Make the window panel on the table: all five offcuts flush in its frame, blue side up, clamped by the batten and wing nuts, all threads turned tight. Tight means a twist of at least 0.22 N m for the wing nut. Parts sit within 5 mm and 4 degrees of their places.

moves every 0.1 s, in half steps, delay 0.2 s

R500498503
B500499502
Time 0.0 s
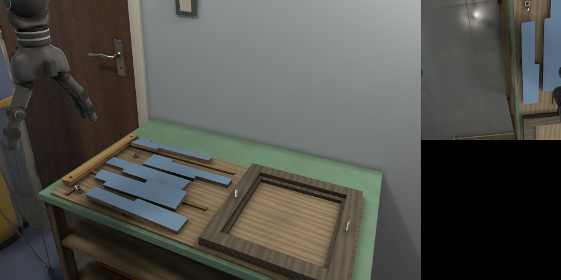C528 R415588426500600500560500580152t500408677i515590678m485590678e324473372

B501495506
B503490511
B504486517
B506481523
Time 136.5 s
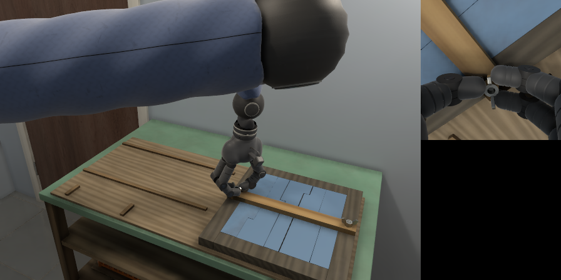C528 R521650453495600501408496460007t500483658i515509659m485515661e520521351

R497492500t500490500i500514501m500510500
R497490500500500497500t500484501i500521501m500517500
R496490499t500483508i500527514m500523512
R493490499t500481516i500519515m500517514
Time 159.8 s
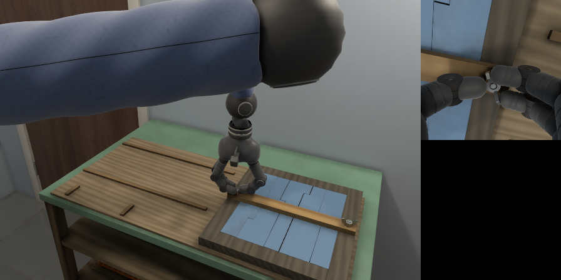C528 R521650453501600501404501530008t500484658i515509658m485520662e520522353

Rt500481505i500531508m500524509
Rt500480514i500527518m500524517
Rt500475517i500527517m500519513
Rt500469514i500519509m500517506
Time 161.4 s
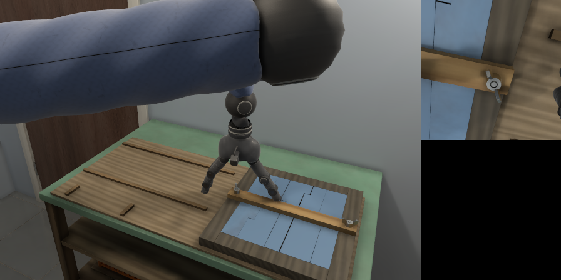C528 R521650453503600500405502530152t500394670i515591678m485591678e520521353

R494474500t500518508
R497454500t500515506e497480489
R500432497t500505501e494466486
R505418494t500496498
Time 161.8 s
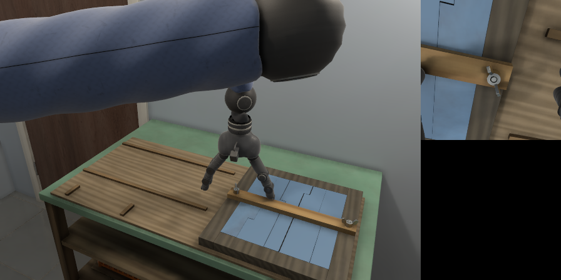C528 R521646454502600500405502530152t500412679i515591678m485591678e520520353

R512414493t500493497
R521416489t500494498
R528418488e491464483
R531422485e487452488
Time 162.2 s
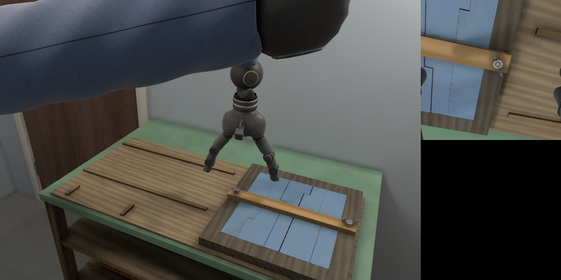C528 R523629452501600501405501530152t500410677i515591678m485591678e518512348

R535428483e483442489
R533438485e486456492
R529450486
R517470491
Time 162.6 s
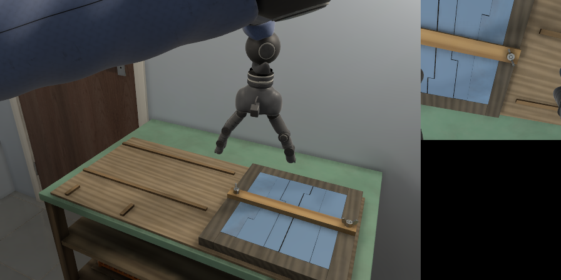C528 R531613449501600501405501530152t500408677i515591678m485591678e515501344

R506486497
hold
hold
hold
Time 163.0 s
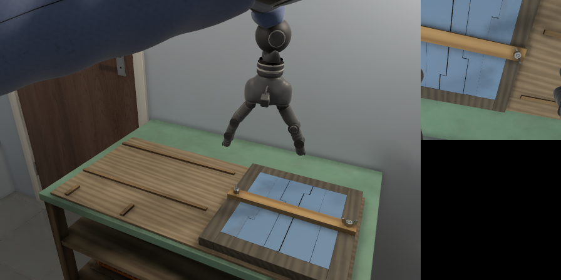C528 R535608447501600501405500530152t500408677i515591678m485591678e514497342

hold
hold
hold
hold
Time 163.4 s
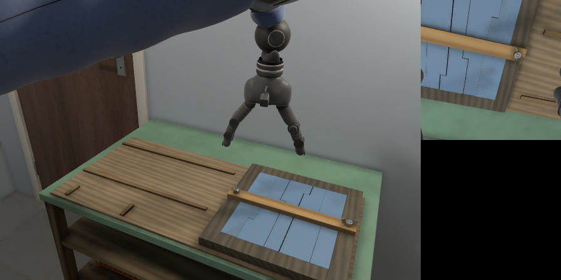C528 R535608447501600501405501530152t500408677i515591678m485591678e514497342

hold
hold
hold
hold
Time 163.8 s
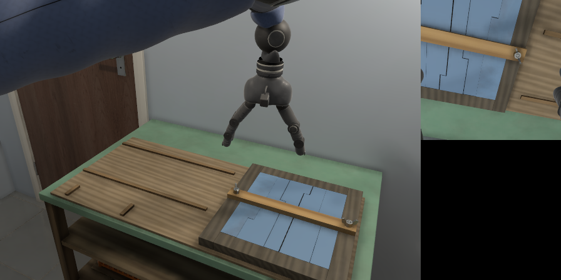C528 R535608447501600501405501530152t500408677i515591678m485591678e514497342

done
